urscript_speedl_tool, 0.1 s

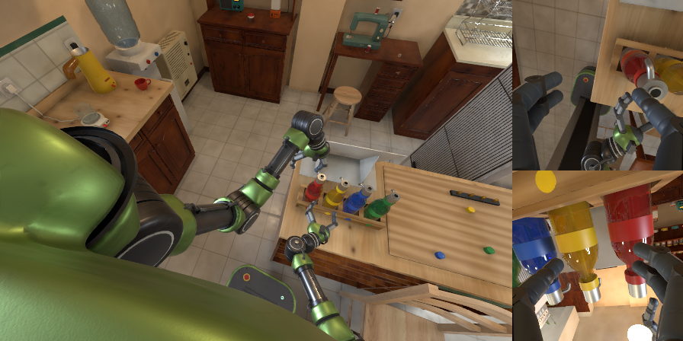R 295 830 314, 39 17 91, -90 -12 41, 80, tips 0 -49 146, 12 48 147, -12 48 147. L 201 674 440, -12 99 3, 97 12 -20, 80, tips 0 49 146, 12 -48 147, -12 -48 147. Base. Camera 965, 0 85 53, 100 0 0

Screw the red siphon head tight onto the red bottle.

speedl(in_tool([0.074, 0.068, 0.010, -0.15, 0.09, -0.27]), a=5) # right
rq_move(94) # right
set_thumb([0.000, 0.000, 0.000]) # right
set_index([0.000, 0.000, 0.000]) # right
set_middle([0.000, 0.000, 0.000]) # right
speedl(in_tool([0.000, 0.000, 0.000, 0.00, 0.00, 0.00]), a=5) # left
rq_move(93) # left
set_thumb([0.000, 0.000, 0.000]) # left
set_index([0.000, 0.000, 0.000]) # left
set_middle([0.000, 0.000, 0.000]) # left
set_base([0.000, 0.000, 0.00])
